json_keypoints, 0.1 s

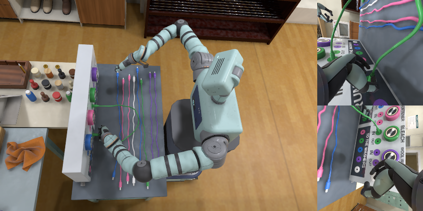R 468 -354 196, 37 -45 -81, 76 65 -1, 14, tips 14 21 90, 14 58 92, 6 36 62. L 579 26 55, 58 1 -82, -1 100 0, 15, tips 14 -20 91, 14 -59 92, 6 -37 62. Base. Camera 414 456 1382, -13 -42 -90, -99 4 12
{"right": {"points": [423.5, -299.8, 292.9, 455.5, -365.4, 196.1, 481.4, -343.4, 195.8], "thumb": [14.3, 20.5, 90.3], "index": [14.3, 58.0, 91.5], "middle": [5.6, 36.2, 62.5]}, "left": {"points": [509.3, 25.6, 152.9, 578.6, 43.8, 55.1, 578.8, 8.8, 55.0], "thumb": [14.0, -20.3, 90.7], "index": [14.0, -59.1, 91.8], "middle": [5.6, -36.5, 62.1]}, "base": [0.0, 0.0, 0.000]}

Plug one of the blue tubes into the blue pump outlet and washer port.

{"right": {"points": [432.5, -310.0, 283.3, 460.1, -378.7, 187.4, 487.6, -358.5, 186.9], "thumb": [13.8, 20.0, 90.5], "index": [14.5, 58.0, 91.7]}, "left": {"points": [494.4, 23.0, 178.3, 562.4, 45.0, 80.5, 564.7, 11.1, 80.3], "thumb": [13.8, -19.9, 90.4], "index": [14.5, -58.7, 91.6], "middle": [5.6, -36.8, 61.7]}, "base": [-0.2, -0.1, 0.000]}
